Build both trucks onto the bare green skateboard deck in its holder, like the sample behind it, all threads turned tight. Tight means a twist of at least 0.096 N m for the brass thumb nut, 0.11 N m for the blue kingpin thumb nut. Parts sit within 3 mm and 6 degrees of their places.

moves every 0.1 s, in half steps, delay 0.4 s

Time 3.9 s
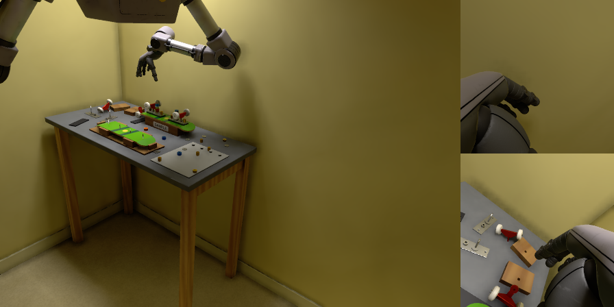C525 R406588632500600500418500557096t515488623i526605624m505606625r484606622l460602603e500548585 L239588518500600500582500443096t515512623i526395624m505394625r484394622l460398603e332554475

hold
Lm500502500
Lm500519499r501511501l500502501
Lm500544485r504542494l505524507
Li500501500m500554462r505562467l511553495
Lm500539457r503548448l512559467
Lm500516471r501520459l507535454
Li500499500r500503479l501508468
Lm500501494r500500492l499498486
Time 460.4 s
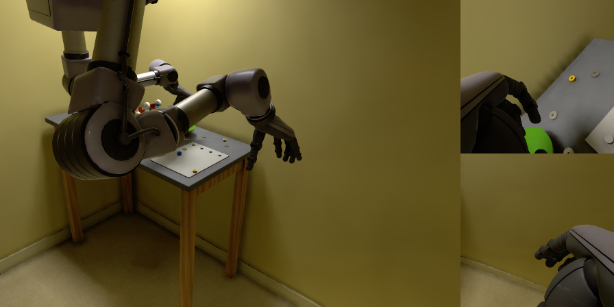C525 R535588425500600500577500564096t515488623i526605624m505606625r484606622l460602603e467548345 L465612573500600502424502435017t516476608i523431610m505456575r489460566l473463559e394569496

hold
hold
hold
hold
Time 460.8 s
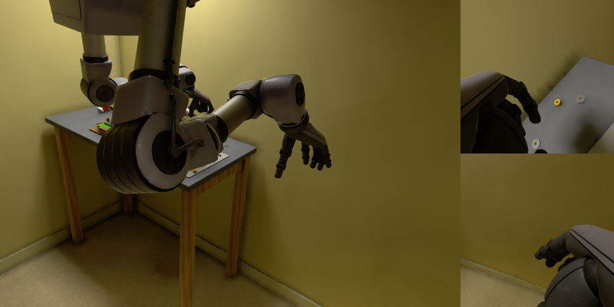C525 R547588419500600500577500563096t515488623i526605624m505606625r484606622l460602603e476548341 L477612567500600502424502435017t516476608i523431610m505456575r489460566l473463559e404569492

hold
L522516504
L546532509500502500500
L573548512498504501500
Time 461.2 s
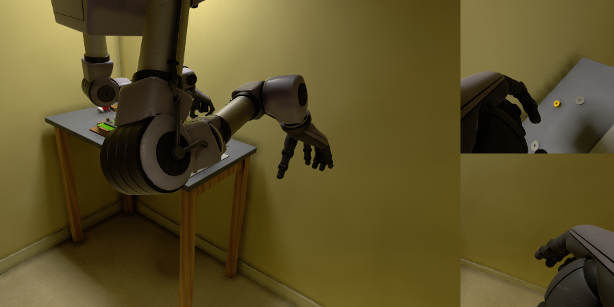C525 R547588420500600500577500564096t515488623i526605624m505606625r484606622l460602603e477548341 L477612568500600502424502435017t516476608i523431610m505456575r489460566l473463559e404569492

L582556515498506501500
L591562516499506498500
L591562516499504498500
L574552513500504500500
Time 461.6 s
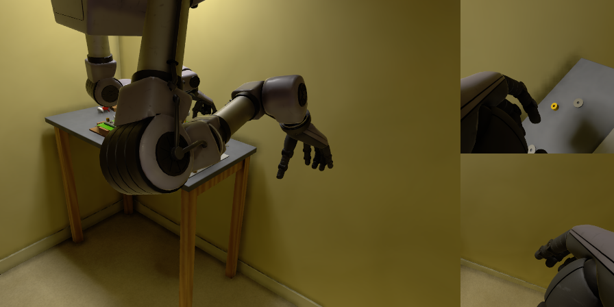C525 R547588419500600500577500564096t515488623i526605624m505606625r484606622l460602603e477548341 L484617569500600502423501436018t516476608i523431610m505456575r489460566l473463559e413568493

L557540511
L531522505
L511508502
hold
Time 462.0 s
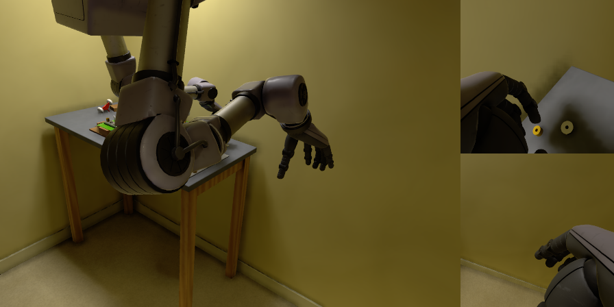C525 R547588420500600500577500564096t515488623i526605624m505606625r484606622l460602603e477548341 L501629572500600500421500439018t516476608i523431610m505456575r489460566l473463559e431565499

hold
hold
hold
L498500501
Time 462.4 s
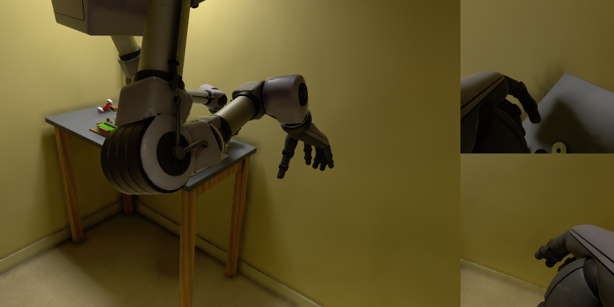C525 R547588419500600500577500564096t515488623i526605624m505606625r484606622l460602603e477548341 L507633573500600500420500440018t516476608i523431610m505456575r489460566l473463559e435563501

L497500500
hold
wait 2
L501520502
L501540502
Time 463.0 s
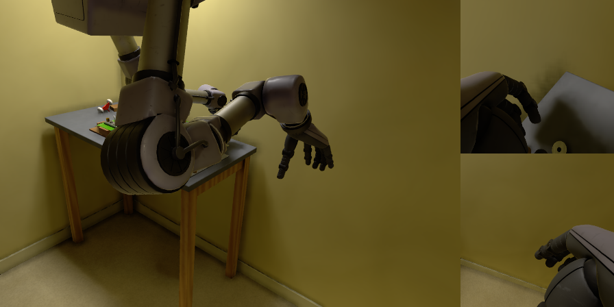C525 R547588420500600500577500564096t515488623i526605624m505606625r484606622l460602603e477548341 L507633573500600501420500440018t516476608i523431610m505456575r489460566l473463559e435563501

L501546502
L500538500
L500530500
L500524500
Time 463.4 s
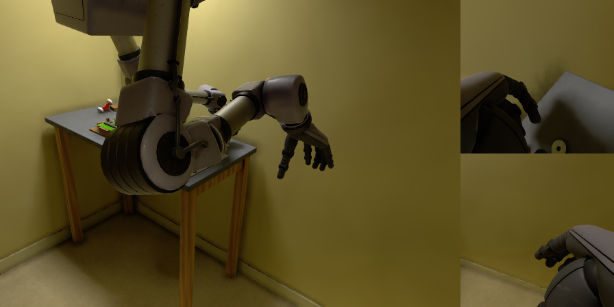C525 R547588420500600500577500564096t515488623i526605624m505606625r484606622l460602603e477548341 L507634573500600501420500440018t516476608i523431610m505456575r489460566l473463559e435563502

L500514500
L500504500
hold
hold
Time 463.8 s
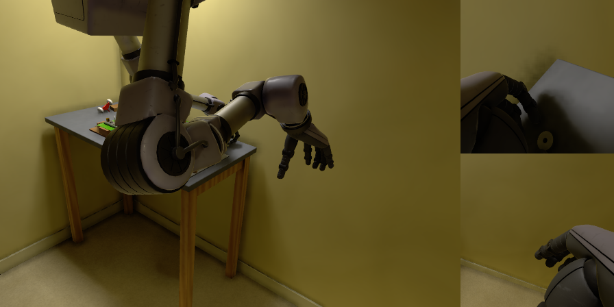C525 R547588420500600500577500564096t515488623i526605624m505606625r484606622l460602603e477548341 L507643573500600500420500440018t516476608i523431610m505456575r489460566l473463559e438561504

hold
hold
Lt500497500i500504500
Lt500495500i500505500
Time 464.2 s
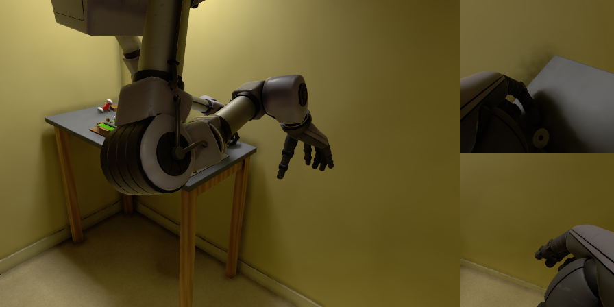C525 R547588420500600500577500564096t515488623i526605624m505606625r484606622l460602603e477548341 L507644573500600501420500440018t516476608i523431610m505456575r489460566l473463559e439561505

Li500505500
Li500505500
Li500505500
Lt500499500i500505500
Lt500497500i500505499
Lt500496500i500505499
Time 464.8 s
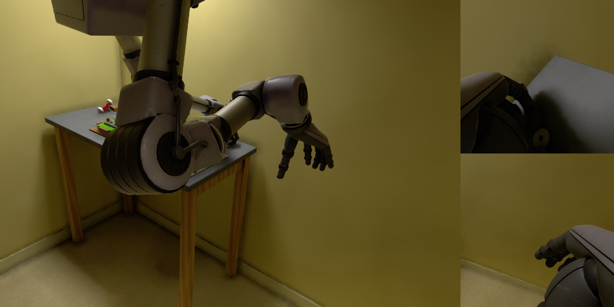C525 R547588420500600500577500564096t515488623i526605624m505606625r484606622l460602603e477548341 L507644573500600501420500440010t516472608i522436610m505456575r489460566l473463559e439561505

Lt500500499i500501499
L500502500t501497498i500503498m500500498r500500498l500500499
Lt501496498i500504498m500500497r500500497l500500497
L500502500t501495498i500505498m500500497r500500497
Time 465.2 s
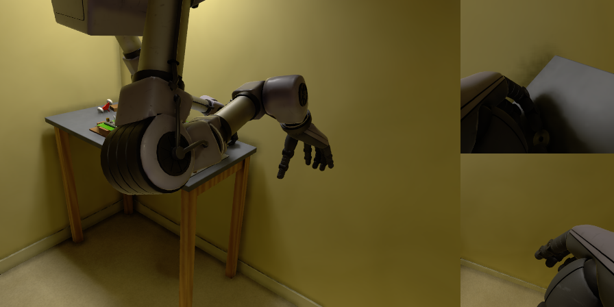C525 R547588420500600500577500564096t515488623i526605624m505606625r484606622l460602603e477548341 L507644573500600501420500440007t516471608i522442610m505456575r489460566l473463559e439561505

Lm500500497r500500497l500500498
Lm500500497r500500497l500500498
Lm500500497r500500497l500500498
L499504498
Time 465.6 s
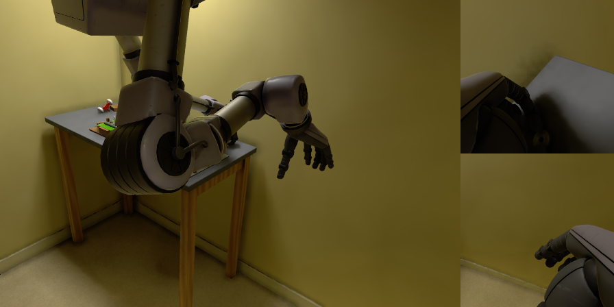C525 R547588420500600500577500564096t515488623i526605624m505606625r484606622l460602603e477548341 L507644573500600501420500440007t515471608i522442609m505456573r489460564l473462558e439561505

Lm500500497r500499497l500499498
L499502498
hold
Lm500499498r500499499l500499499
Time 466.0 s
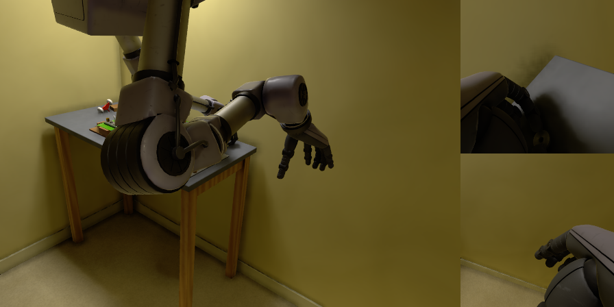C525 R547588420500600500577500564096t515488623i526605624m505606625r484606622l460602603e477548341 L507644573500600501420501440007t515471608i522442609m505456568r489460560l473462555e439561505

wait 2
L500494500
L497484500
L490464500
L477448499500498500500
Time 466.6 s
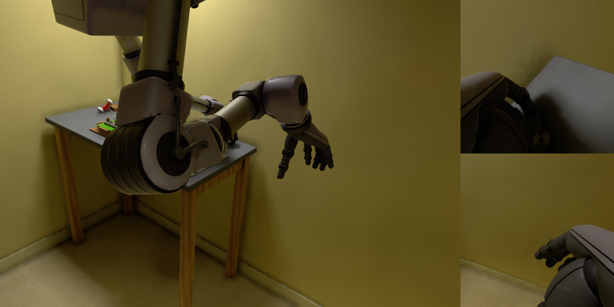C525 R547588420500600500577500564096t515488623i526605624m505606625r484606622l460602603e477548341 L507644573500600501420501440007t515471608i522442609m505455565r488458557l473461553e439561505

L445446495500492500500
L415452492500488500500
L395462487500486500500
L390464488500486500500
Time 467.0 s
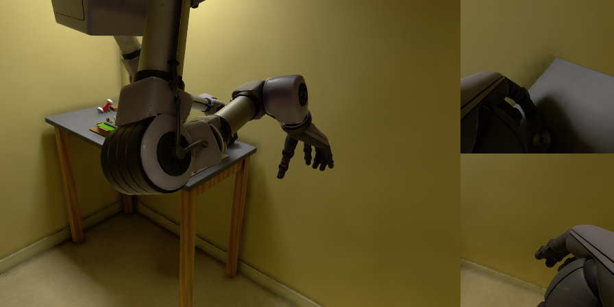C525 R547588420500600500577500564096t515488623i526605624m505606625r484606622l460602603e477548341 L506640573500600501420500440007t515471608i522443610m505455564r488458557l472461552e434563502

L393468488498484501500
L391468490498484501500
L393470488500486500500
L390470488500486500500
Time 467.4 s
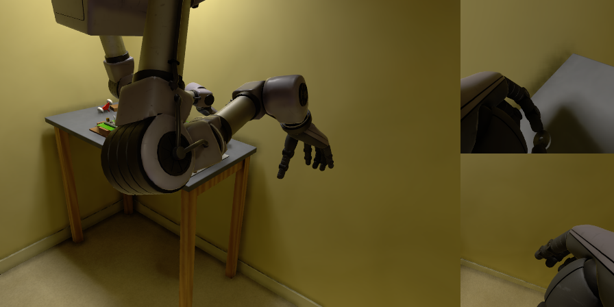C525 R547588420500600500577500564096t515488623i526605624m505606625r484606622l460602603e477548341 L488630571500600501426501433007t515471608i522443610m505455564r488458557l472461552e415568494

L390470488497484500500
L391470490498484501500
L390470488500486500500
L390470488500486500500
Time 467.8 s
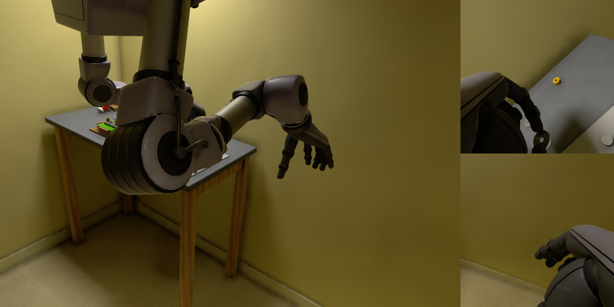C525 R547588420500600500577500564096t515488623i526605624m505606625r484606622l460602603e477548341 L469624569500600501432501426007t515471608i522443610m505455564r488458557l472461552e399568491

L390468488500486500500
L393468488500484500500
L389468486498484501500
L393476488498486501500
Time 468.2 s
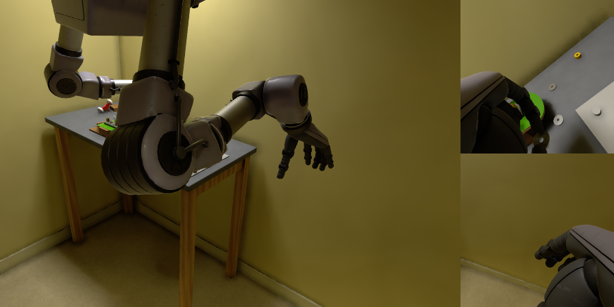C525 R547588420500600500577500564096t515488623i526605624m505606625r484606622l460602603e477548341 L447618566500600500441500419007t515471608i522443610m505455564r488458557l472461552e374562490

L404502490500488500500
L420532491499488498500
L453552492
L480556497
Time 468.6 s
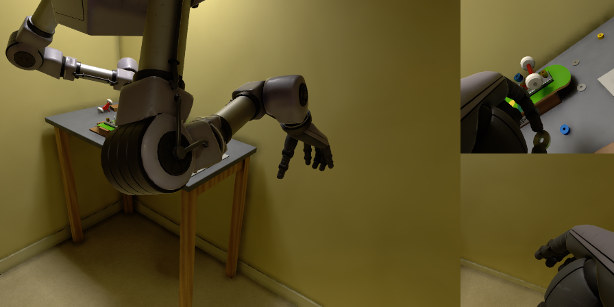C525 R547588419500600500577500564096t515488623i526605624m505606625r484606622l460602603e477548341 L424611564500600500450500414007t515471608i522443610m505455564r488458557l472461552e347542497

L499538498
hold
L500500503
hold
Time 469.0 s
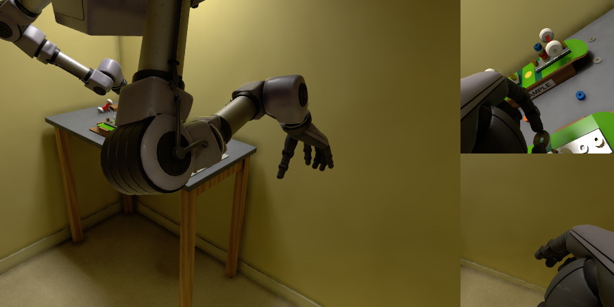C525 R547588420500600500577500564096t515488623i526605624m505606625r484606622l460602603e477548341 L408615562500600500456500410007t515471608i522443610m505455564r488458557l472461552e337527502

hold
L501498504501496502500
L502496506501494502500
hold
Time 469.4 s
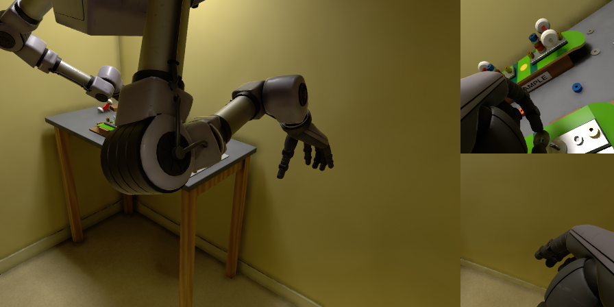C525 R547588420500600500577500564096t515488623i526605624m505606625r484606622l460602603e477548341 L408620562501600500456500410007t515471608i522443610m505455564r488458557l472461552e339533497

L501500502
hold
hold
hold
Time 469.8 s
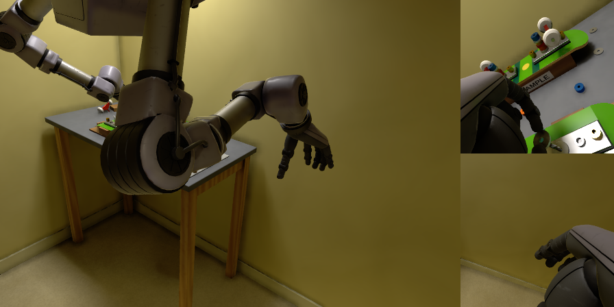C525 R547588420500600500577500564096t515488623i526605624m505606625r484606622l460602603e477548341 L408620563500600500459500409007t515471608i522443610m505455564r488458557l472461552e340534497

hold
hold
L503498500
hold
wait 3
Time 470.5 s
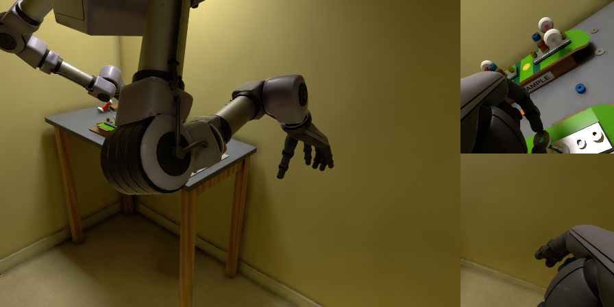C525 R547588420500600500577500564096t515488623i526605624m505606625r484606622l460602603e477548341 L408620563500600500459500409007t515471608i522443610m505455564r488458557l472461552e340534497

L499504498
L499508498500498500500
L500508500
L500508500
L500508500
L500500500
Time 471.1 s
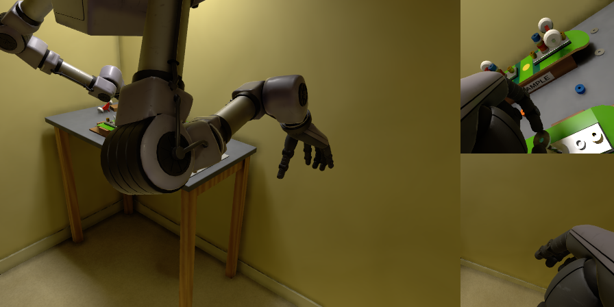C525 R547588420500600500577500564096t515488623i526605624m505606625r484606622l460602603e477548341 L408620563500600500459500409007t515471608i522443610m505455564r488458557l472461552e340534497

hold
hold
hold
hold
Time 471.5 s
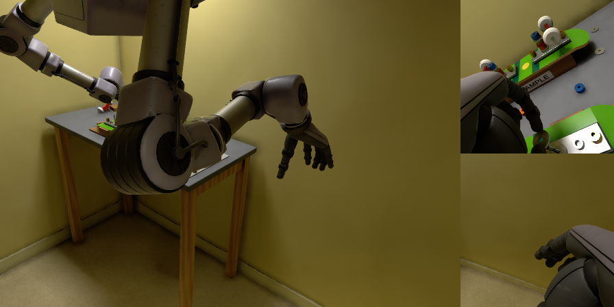C525 R547588420500600500577500564096t515488623i526605624m505606625r484606622l460602603e477548341 L408621563500600500459500409007t515471608i522442610m505455564r488458557l472461552e341535496

hold
L499494498
L499488498
hold
hold
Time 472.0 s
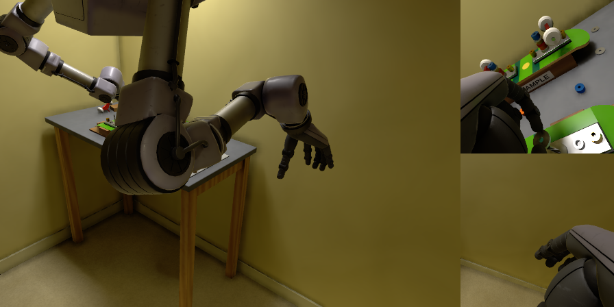C525 R547588420500600500577500564096t515488623i526605624m505606625r484606622l460602603e477548341 L408621563500600500459500409007t515471608i522442610m505455564r488458557l472461552e341535496

hold
hold
hold
L500504500
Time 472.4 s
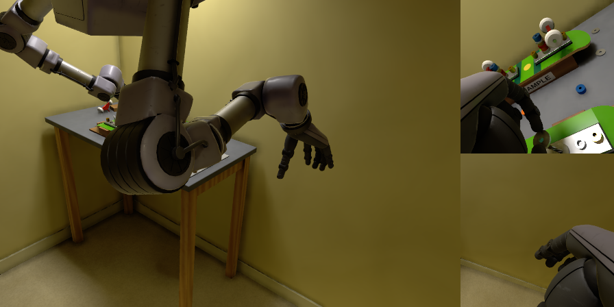C525 R547588420500600500577500564096t515488623i526605624m505606625r484606622l460602603e477548341 L408619563500600500459500409007t515471608i522442610m505455564r488458557l472461552e340534497

L500508500
L500508500
L500508500
L500508500
L500508500
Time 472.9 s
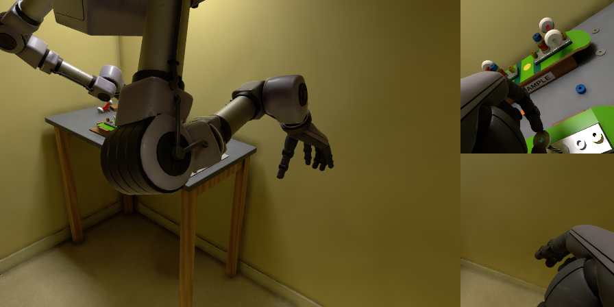C525 R547588420500600500577500564096t515488623i526605624m505606625r484606622l460602603e477548341 L408620563500600500460500409007t515471608i522442610m505455564r488458557l472461552e340534497

L500500500
hold
hold
hold
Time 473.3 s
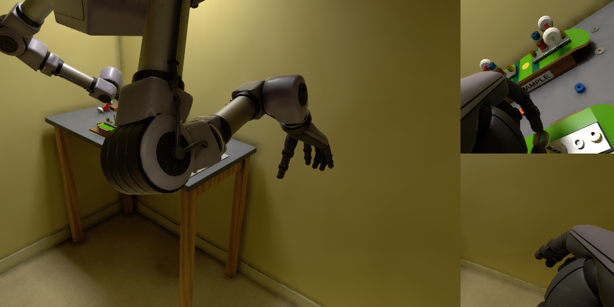C525 R547588420500600500577500564096t515488623i526605624m505606625r484606622l460602603e477548341 L408621563500600500459500409007t515471608i522442610m505455564r488458557l472461552e341535496

hold
hold
L499494498
L499490498
L500490500
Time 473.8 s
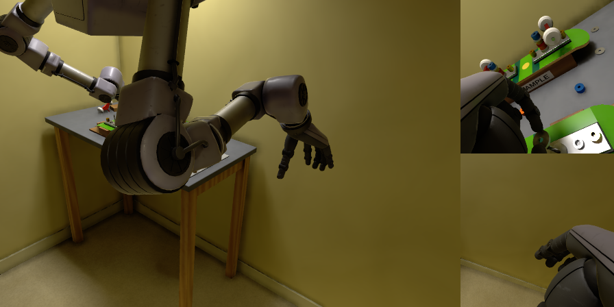C525 R547588420500600500577500564096t515488623i526605624m505606625r484606622l460602603e477548341 L408621563500600500459500409007t515471608i522442610m505455564r488458557l472461552e341535496

hold
hold
hold
L500502500
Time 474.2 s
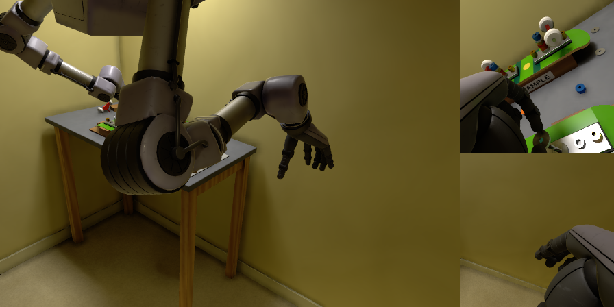C525 R547588420500600500577500564096t515488623i526605624m505606625r484606622l460602603e477548341 L408620563500600500459500409007t515471608i522442610m505455564r488458557l472461552e340534497

L500508500
L500510500
L500510500
L500508500
L500500500
hold
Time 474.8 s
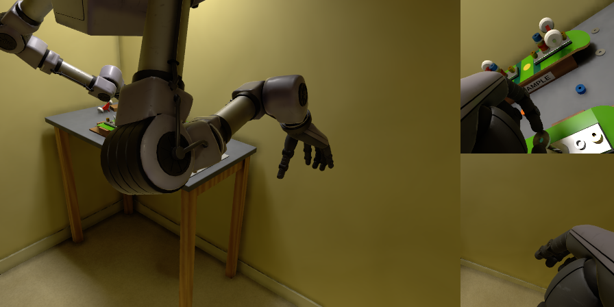C525 R547588420500600500577500564096t515488623i526605624m505606625r484606622l460602603e477548341 L408620563500600500459500409007t515471608i522442610m505455564r488458557l472461552e340534497

hold
hold
hold
hold
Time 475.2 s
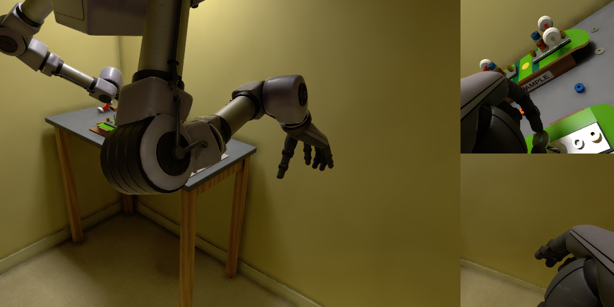C525 R547588420500600500577500564096t515488623i526605624m505606625r484606622l460602603e477548341 L408621563500600500459500409007t515471608i522442610m505455564r488458557l472461552e341535496

hold
L500494500
L500490500
L500490500
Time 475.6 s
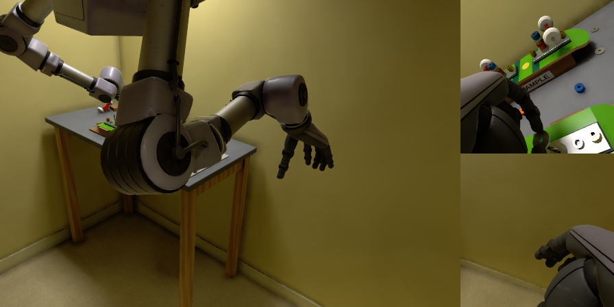C525 R547588420500600500577500564096t515488623i526605624m505606625r484606622l460602603e477548341 L408621563500600500459500409007t515471608i522442610m505455564r488458557l472461552e341535496

hold
hold
hold
L500502500
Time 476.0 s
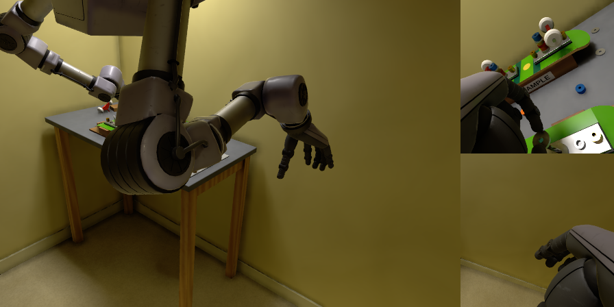C525 R547588420500600500577500564096t515488623i526605624m505606625r484606622l460602603e477548341 L408620563500600500459500409007t515471608i522442610m505455564r488458557l472461552e340534497

L500508500
L500510500
L500510500
L500508500
L500508500
L500500500
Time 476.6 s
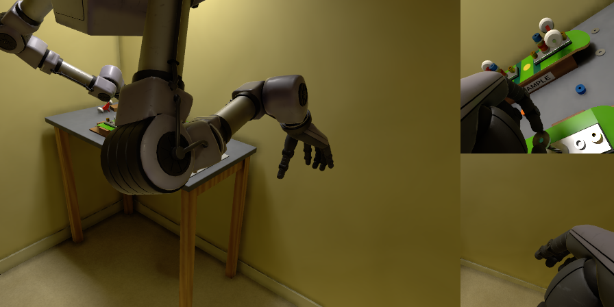C525 R547588420500600500577500564096t515488623i526605624m505606625r484606622l460602603e477548341 L408620563500600500459500409007t515471608i522442610m505455564r488458557l472461552e340534497

hold
hold
hold
hold
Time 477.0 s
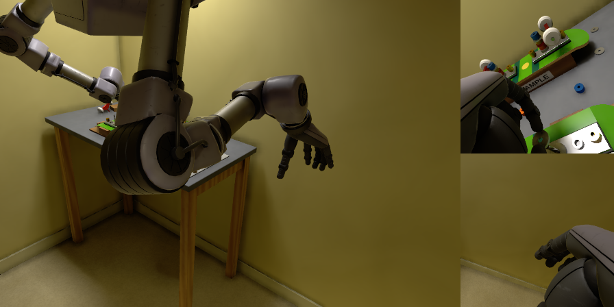C525 R547588420500600500577500564096t515488623i526605624m505606625r484606622l460602603e477548341 L409621563500600500459500409007t515471608i522442610m505455564r488458557l472461552e341536495

Lt502495500
L500496500
L500490500
L500490500
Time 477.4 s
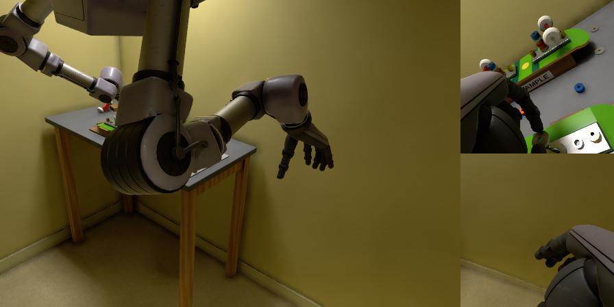C525 R547588420500600500577500564096t515488623i526605624m505606625r484606622l460602603e477548341 L408621563500600500459500409007t515470608i522442610m505455564r488458557l472461552e341536496

L500494500
hold
hold
L497498500504500492500
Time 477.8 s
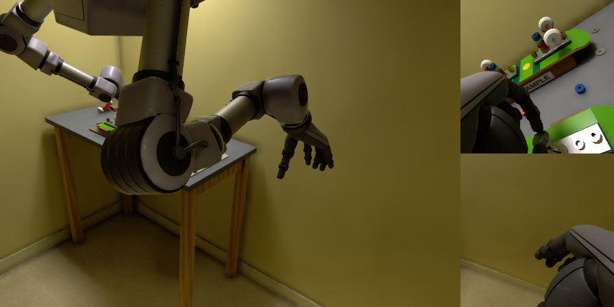C525 R547588420500600500577500564096t515488623i526605624m505606625r484606622l460602603e477548341 L408620563500600500460500409007t516470609i522442610m505455564r488458557l472461552e340535496

L496498498511500485500
L492500496513500481500
L495502494513500481500
L496502495
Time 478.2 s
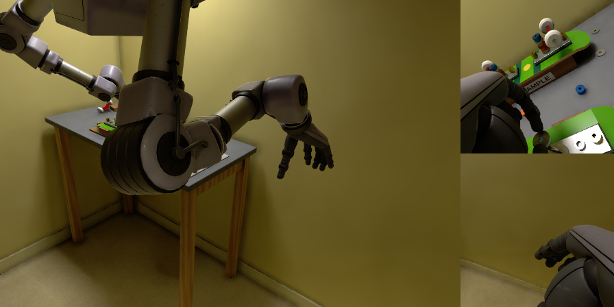C525 R547588420500600500577500564096t515488623i526605624m505606625r484606622l460602603e477548341 L409619563502600501460502409007t516471609i522442610m505455564r488458557l472461552e340533497

L499502496
hold
hold
hold
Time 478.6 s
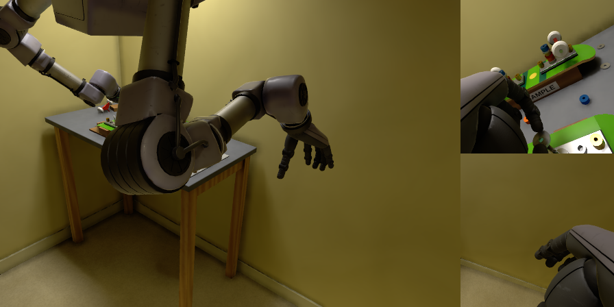C525 R547588420500600500577500564096t515488623i526605624m505606625r484606622l460602603e477548341 L408619562512599509460514409007t516471609i522442610m505455564r488458557l472461552e337530496

L500504500500500497500
L500508500
L498510501
L501508502
L501508502
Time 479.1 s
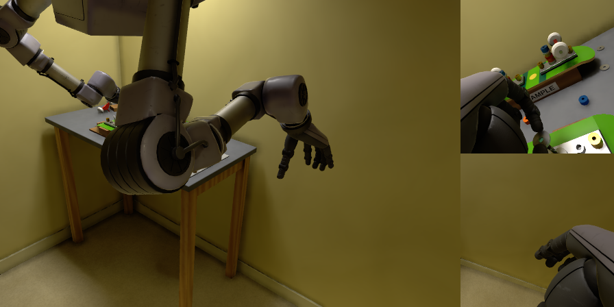C525 R547588420500600500577500564096t515488623i526605624m505606625r484606622l460602603e477548341 L408619562513599510460514409007t516471609i522442610m505455564r488458557l472461552e337530496

L500508500
hold
hold
Lt500495497
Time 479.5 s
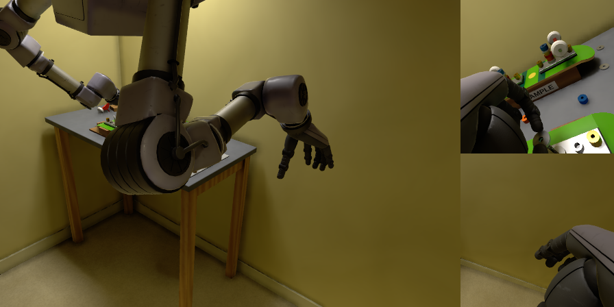C525 R547588420500600500577500564096t515488623i526605624m505606625r484606622l460602603e477548341 L408621562514598510461515409007t516471609i522442610m505455564r488458557l472461552e338532495

hold
hold
L500504500
L501508502
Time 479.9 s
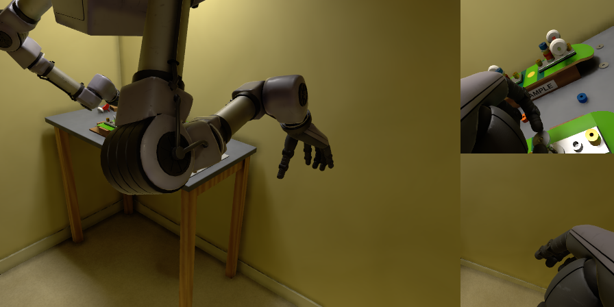C525 R547588420500600500577500564096t515488623i526605624m505606625r484606622l460602603e477548341 L408622562514598510461515409007t516471609i522442610m505455564r488458557l472461552e338532495

L501512502
L501512502
L500512500
L500510500
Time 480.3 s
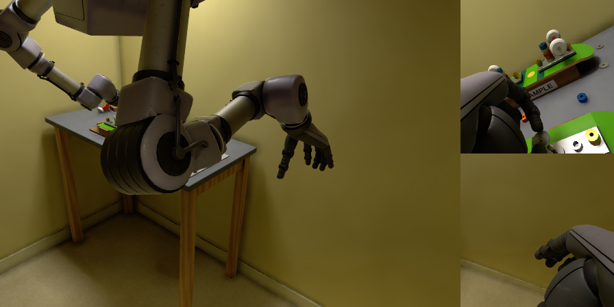C525 R547588420500600500577500564096t515488623i526605624m505606625r484606622l460602603e477548341 L408623562514599510461515409007t516470608i522442610m505455564r488458557l472461552e339533494

L501510502
L501510502
L501512502
L501512502
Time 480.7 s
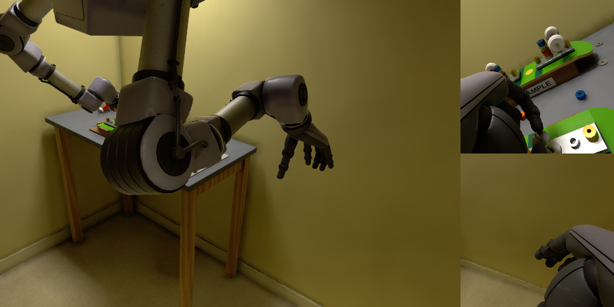C525 R547588419500600500577500564096t515488623i526605624m505606625r484606622l460602603e477548341 L408625562514598510461515409007t516470608i522442610m505455564r488458557l472461552e340535493

L500512500
L500510500
L500510500
L501510502
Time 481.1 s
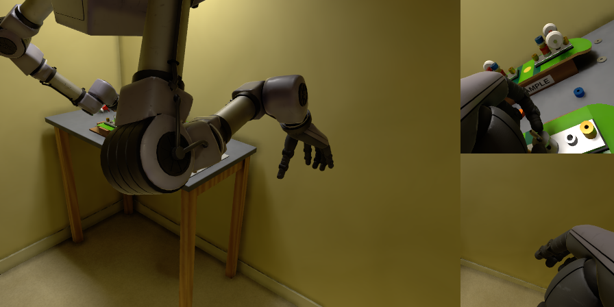C525 R547588419500600500577500564096t515488623i526605624m505606625r484606622l460602603e477548341 L408627563514598510461515409007t516470608i522442610m505455564r488458557l472461552e342537493

L501512502
L500512500
hold
hold
